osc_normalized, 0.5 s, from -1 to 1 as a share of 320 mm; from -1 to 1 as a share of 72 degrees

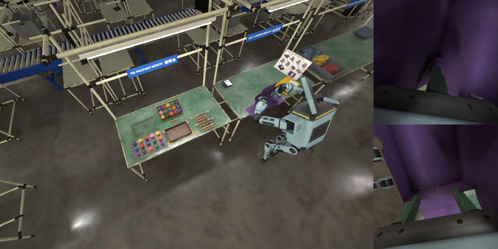R 529 -121 887, 0 7 -100, 100 2 0, 75. L 581 86 859, 40 -31 -86, -91 -3 -41, 0. Base. Camera -235 1539 2548, 48 -20 -85, -43 -90 -4

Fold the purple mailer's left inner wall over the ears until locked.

[0.000, 0.000, 0.000, 0.000, 0.000, 0.000, -0.37, -0.150, 0.257, 0.020, -0.111, 0.144, -0.036, 1.00, 0.000, 0.000, 0.000]
